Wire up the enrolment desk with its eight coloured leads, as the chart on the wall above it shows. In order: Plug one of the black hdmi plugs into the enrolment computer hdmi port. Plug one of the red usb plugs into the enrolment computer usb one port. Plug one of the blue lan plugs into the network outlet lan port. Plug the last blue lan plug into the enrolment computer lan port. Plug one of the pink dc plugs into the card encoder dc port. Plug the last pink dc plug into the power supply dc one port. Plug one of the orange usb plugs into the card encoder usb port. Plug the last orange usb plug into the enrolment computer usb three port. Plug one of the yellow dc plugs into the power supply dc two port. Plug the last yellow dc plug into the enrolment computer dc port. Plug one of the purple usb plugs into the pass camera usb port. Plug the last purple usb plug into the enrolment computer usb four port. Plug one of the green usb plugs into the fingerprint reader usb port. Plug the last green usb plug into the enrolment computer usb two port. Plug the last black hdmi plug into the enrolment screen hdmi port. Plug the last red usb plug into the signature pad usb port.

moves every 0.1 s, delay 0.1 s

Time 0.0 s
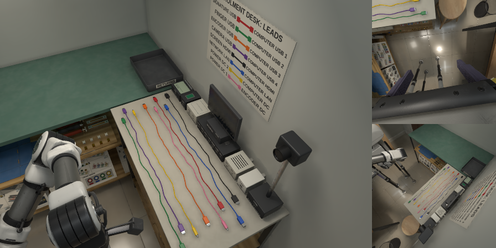C549 R458656290501600499554499416110e413641355

hold
B501502500
B504506499
B509511497
B514517495
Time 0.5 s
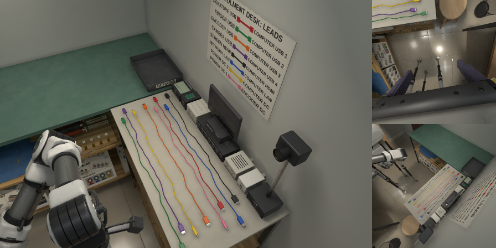C549 R458656291501600500554499416110e413641356

B518523494
B522528494
B525532493
B527536491
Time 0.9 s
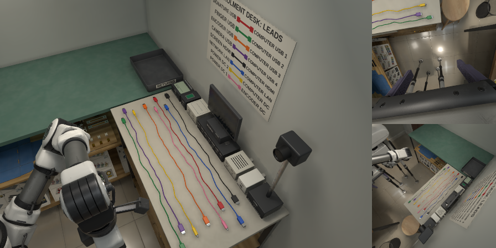C549 R460656304501600500552499415110e417641371

B529538490
B531540490
B533541490
B533542490
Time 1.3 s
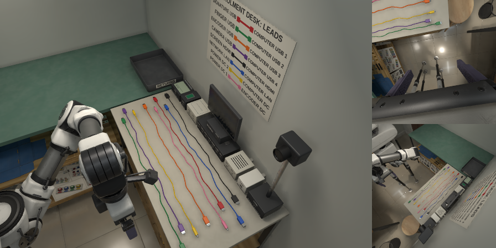C549 R464656322501600499549499413110e422641390

B532541490
B531540491
B529537491
B527534492
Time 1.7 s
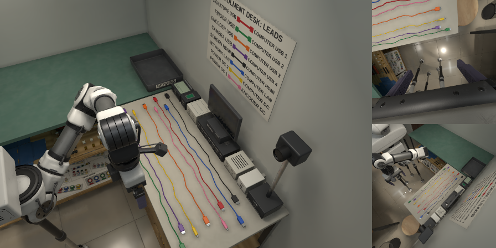C549 R467656338501600499547499412110e426641404

B524531492
B520527493
B516522495
B513516496
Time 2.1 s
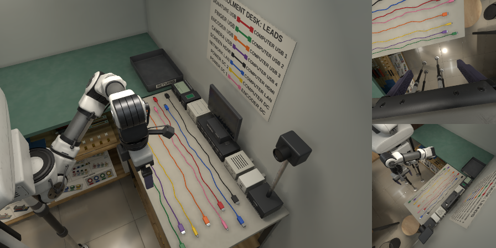C549 R470656351501600499545499411110e431641419

B509510497
B504505499
hold
hold
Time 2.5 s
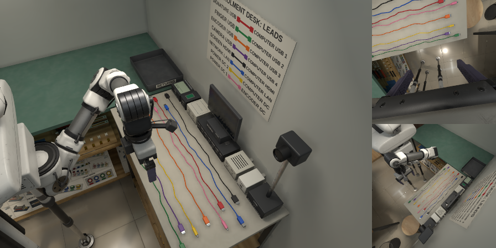C549 R472656355501600499545499410110e433641425

hold
hold
hold
hold
R500500499
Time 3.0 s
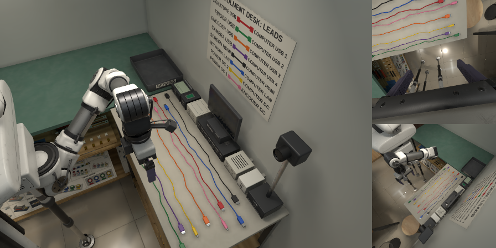C549 R472656355501600499545499410110e433641424

R500501497498500500500
R500503493496501501500
R499504490494501502500e500502502
R498505485492501502500e499502502
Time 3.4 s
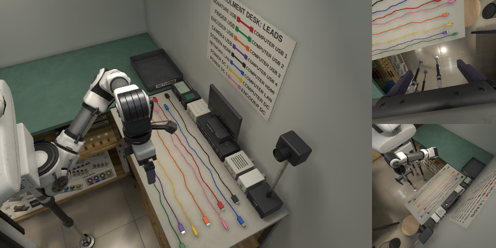C549 R471657352499600494544495410110e434642425

R498505482490501503500e500504503
R497506478487501504500e501507504
R497505474484501504500e501508505
R496503470482501505500e501508505
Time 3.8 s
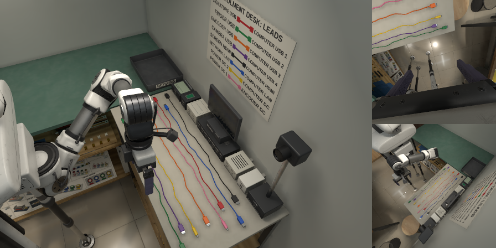C549 R470659344495598479543483411110e434643426

R495500468481500506500e502509505
R494498466479499507500e502511506
R494494464476498508500e502513507
R494488463474497510500e502514507
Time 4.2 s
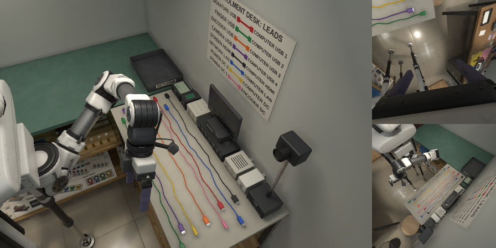C549 R467658328484584448547460421110e435648429

R496483464473495511500e502515507
R499478465473493512500e502516507
R502473468472491514500e502516507
R507469472471490516500e501517508
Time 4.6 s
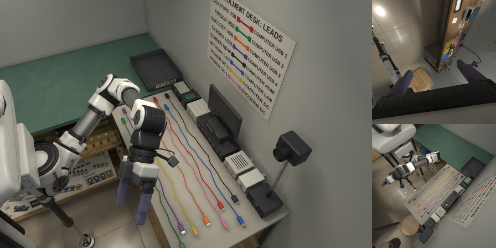C549 R466649313478553418563443446110e436654431

R514466477470488517500e501518508
R521465483471486519500e501520508
R528465490472484521500e501520508
R536469498473482523500e501522508
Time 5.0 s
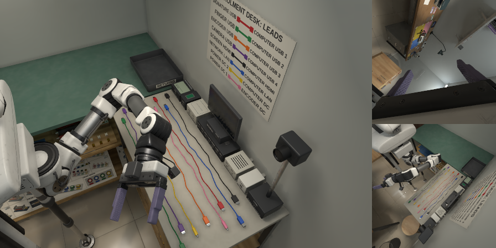C549 R473636305485515402583447479110e436660433

R544475505474480525500e500521507
R550484512476479527500e500521506
R555494518478478528500e500521506
R559504522480477530500e501521505
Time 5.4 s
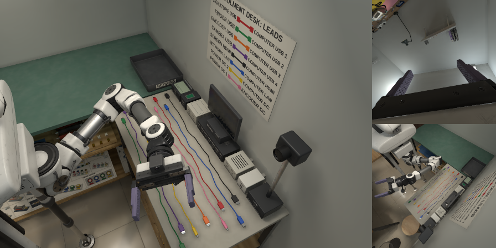C549 R495627309521476405596489524110e436670437

R565514525481477535500
R569523527481478540500e506509498
R568533529482478543500e508505496
R563546531484478544500e509505495
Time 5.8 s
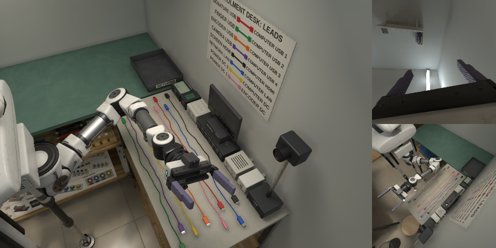C549 R524636320564478426573550548110e439675436

R553558531486478544500e509503494
R542566530488478543500e509503494
R529570529490478542500e510503493
R517573528492479541500e509503494
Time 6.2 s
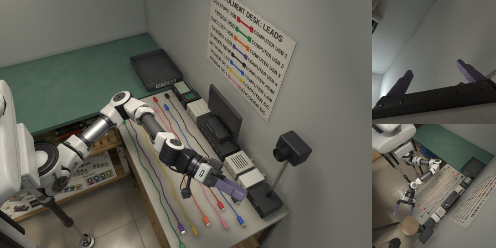C549 R543663333586517451511587549110e443677434

R504573526494479539500e508501494
R495570524496480537500e508499493
R490562524495479537500e509498492
R489551524491476537500e512497489
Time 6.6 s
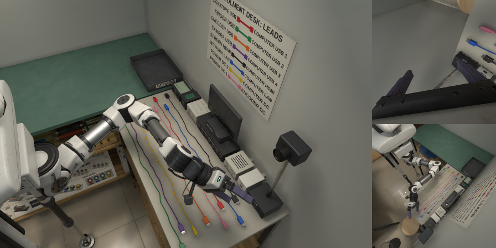C549 R542690342578556471456581538110e445678432

R490538521488473535500e513496488
R491527516488473532500e513494487
R489520512489475529500e512493487
R487514509491477527500e510492488
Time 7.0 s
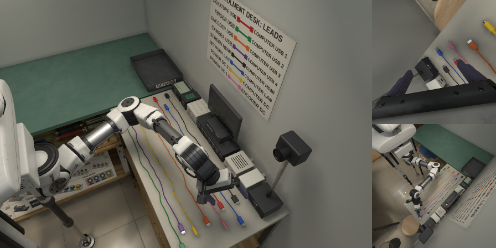C549 R538706351550585483414550500110e450676427

R486510507493479524500
R486506504495482520500
R487503502496485517500
R489501502497488515500
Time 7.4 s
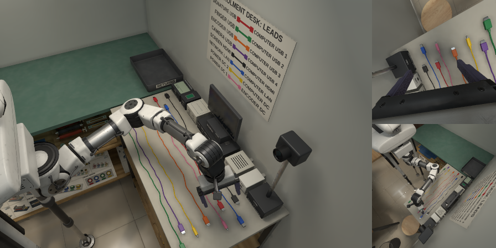C549 R532710353523596485406518469110e454674423

R491500501498491512500
R493499500498493508500e503496496
R495499500499495505500e501496498
R498500500500498503500e501497498
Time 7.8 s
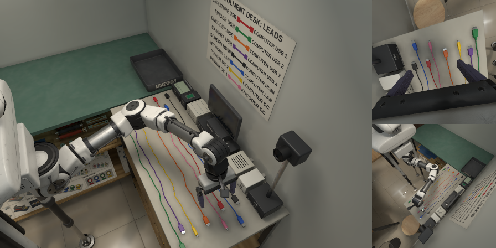C549 R528710354509598484410502457110e456674420

hold
R500500500
hold
hold
R506506503500500500460
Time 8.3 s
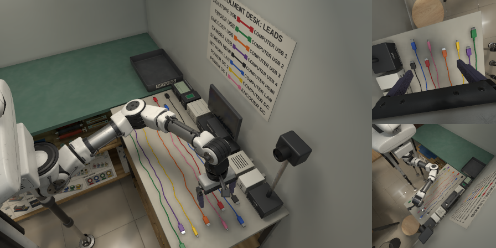C549 R528710354508599485410500456110e456673420

R512512507500500500460
R516515508500500500460
R516514508500500500460
R516514508500500500460
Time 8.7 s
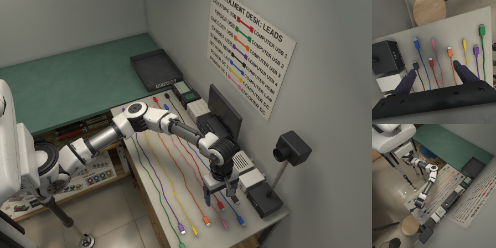C549 R534715357507599485410500456079e458676418

R516515508500500500460
R517515509500500499467
R516514509e505505495
R515514508e504503495
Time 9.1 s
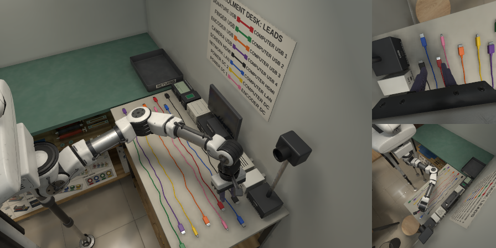C549 R541722360507598484410500456031e461680416

R513512507
R509508505
R505504503
R503502501
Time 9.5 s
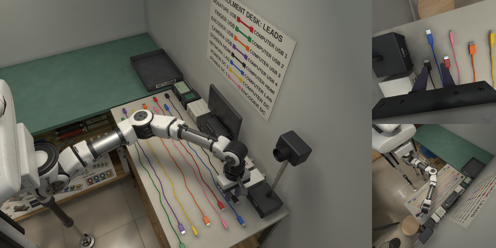C549 R545725362508598484410500456031e462681414

hold
hold
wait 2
R503506504
R506512507500499500500
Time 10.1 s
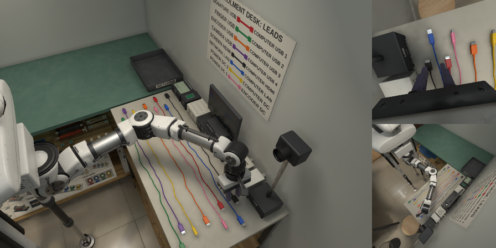C549 R546726362508598484410500456031e462681414

R508518509
R508520508
R506521506
R503519504
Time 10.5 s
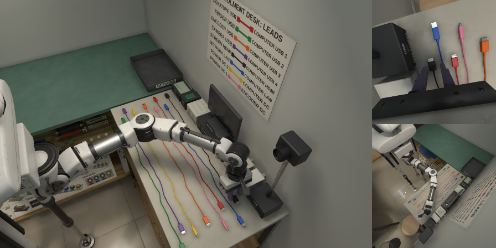C549 R549734366508598484410500456031e463686413

R501514502
R500508501
hold
hold
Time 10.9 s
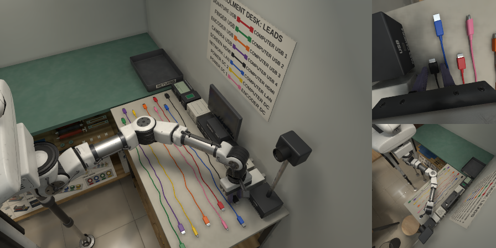C549 R549739367508598484410500456031e463689413

R500501500500500501469
hold
hold
hold
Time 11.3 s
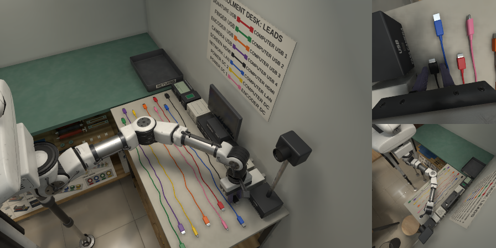C549 R550739367507599484410499455023e463689413

hold
hold
R496491498500499500500
R492481498500497500500e494486507
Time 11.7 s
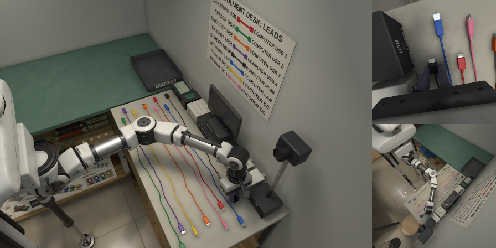C549 R549739367507599484411499455020e463689413

R484476501500493500500
R476478505500488500500
R471486510500484500500
R468493513500482501500
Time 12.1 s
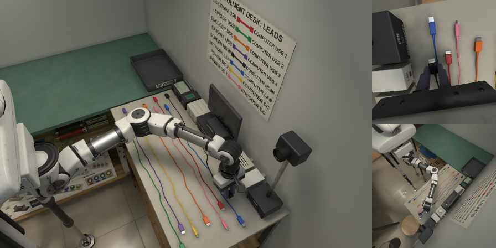C549 R541729368510598486417500444020e458683419

R467497514499481501500
R466498514499481501500e473496525
R466498515500481501500e471494524
R467498517500481501500e471495522
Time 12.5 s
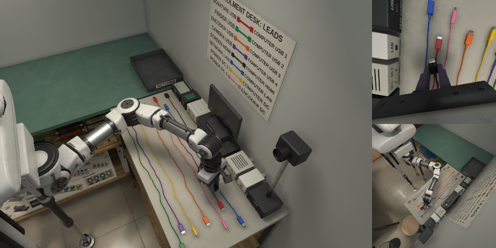C549 R527728374514598489436500423020e447682431

R470498520500481501500e471496520
R473498523500481501500e470496519
R477498527500481500500e472496516
R482498531500482500500e472498515
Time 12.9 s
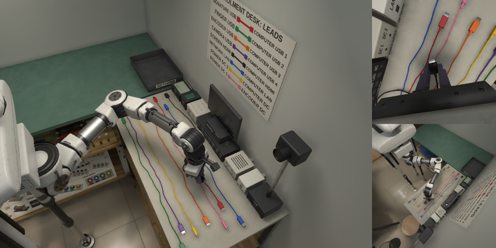C549 R514727385517598494464500407020e431679442

R489499535499482501500e477497511
R497500537499481501500
R504500537500481500500
R508499537501481500500
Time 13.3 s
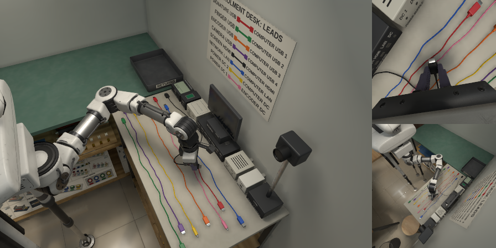C549 R512726400517598498492499400020e423679446

R510499536501481500500
R511500536500481500500
R511505535500481500500e499498500
R511510532501482500500
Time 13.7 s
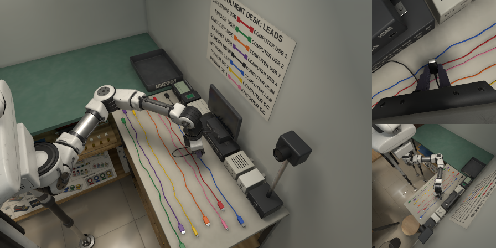C549 R516726414517599502517499401020e422679446

R510514523501482500500
R508517512500484499500
R505514505500489499500
R502507502500494500500
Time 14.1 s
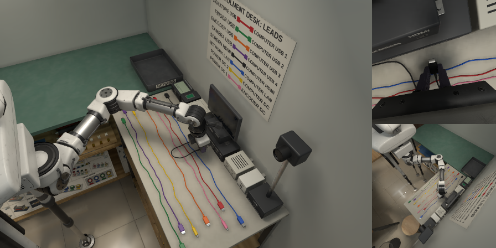C549 R520733422516598506542499409020e424681445

R501503501500497500500
hold
hold
hold
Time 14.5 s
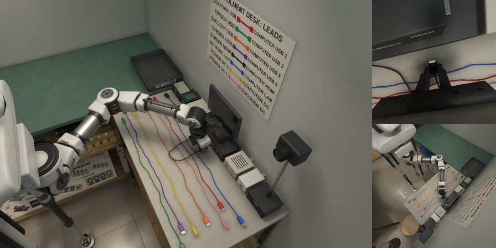C549 R520734423516598507545499410020e425681445

hold
hold
hold
hold
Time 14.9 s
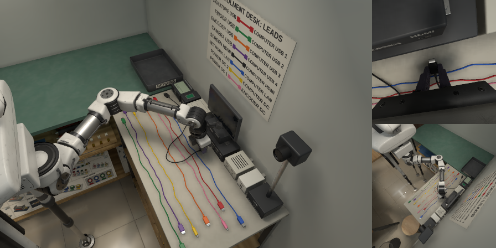C549 R520734423516598507544499410020e424681445

R505500500
R510499501501500500500
R512500503
R511500504
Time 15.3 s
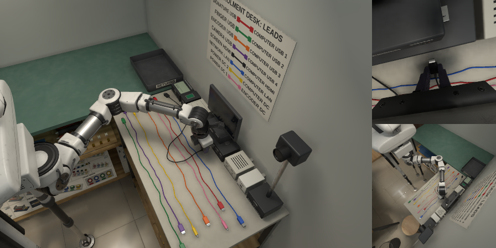C549 R523734423516598508544500410020e426681444

R509500505e508497496
R507499503
R506499503
R506500503
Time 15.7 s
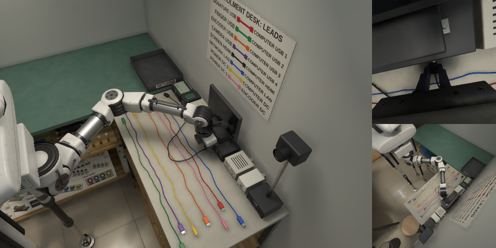C549 R526734424515599508544500410020e430681443

R507500504
R508500504
R508500504
hold
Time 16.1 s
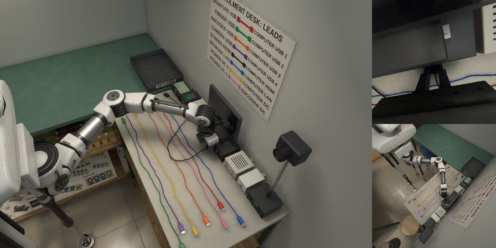C549 R528734425514599507544500410020e432681442

R502500501
R499500500
hold
hold
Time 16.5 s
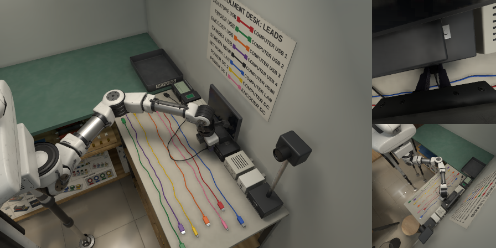C549 R528734425516598508544500410020e431681442

hold
hold
R499500499500500500510
hold
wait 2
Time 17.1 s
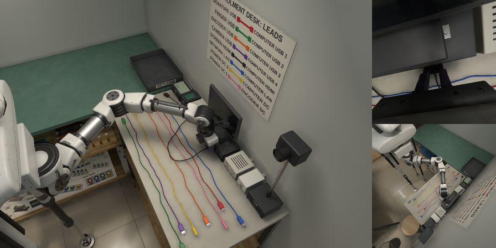C549 R528734425516598508544500410029e431681442

hold
hold
R499495499
R496486496
R495480492500502500497
